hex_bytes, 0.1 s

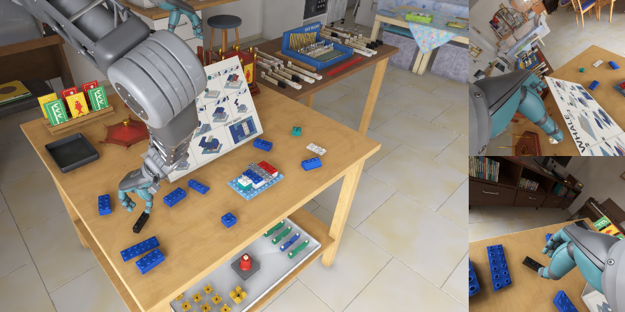R -254 682 631, 0 100 0, -96 0 28, 32, tips 14 23 125, 23 70 125, 6 71 125, -10 40 66. L -149 368 1029, 0 100 0, -76 0 -65, 96, tips 15 12 123, 21 -106 124, 4 -106 125, -13 -107 122. Base. Camera 747, 0 62 78, 100 0 0

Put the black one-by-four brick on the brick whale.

800806826800800800AA58008008008008008008008008008008008008008008008008008000008008008008008008008008008008008008007FB800800
